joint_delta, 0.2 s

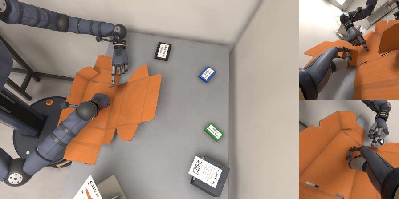R joints 49 18 -60 89 69 -74 -35, 482 29 815, 0 -6 -100, -2 100 -6, 0, tips 33 78 94, 29 110 121, 5 40 64, -10 37 59, -22 37 54. L joints 23 35 -13 81 104 -76 -76, 530 199 841, 11 -52 -85, -18 83 -53, 0, tips 33 -78 94, 30 -112 121, 6 -40 64, -10 -38 58, -22 -37 55. Torso joints 668. Base. Camera 762 -294 1732, -5 41 -91, 98 18 2

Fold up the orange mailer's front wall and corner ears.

R502496493495493495502500t500500501i501498500m500500500r500499501l500500500 L504524517477518467474500t500500501i500499499m500501501r500500500l500500500 B500500500
